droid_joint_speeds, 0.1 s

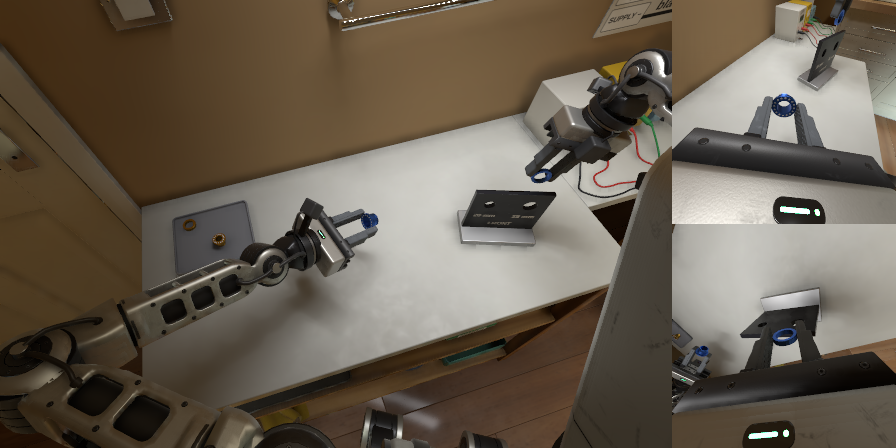R joints 109 8 -126 41 -35 80 14, 594 -75 165, -4 30 -95, 14 -94 -30, 32. L joints 75 87 -97 124 -63 2 -49, 452 227 115, 70 -63 -34, -69 -71 -13, 32. Torso joints 297. Base. Camera 84 174 690, 52 15 -84, 22 -98 -4

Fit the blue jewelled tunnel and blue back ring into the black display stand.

[0.01, 0.00, 0.00, 0.01, 0.00, -0.01, 0.01, 1.00, -0.46, -0.78, 0.00, 0.15, 0.12, -1.19, -0.12, 0.80, 0.000, 0.000, 0.000, 0.00]
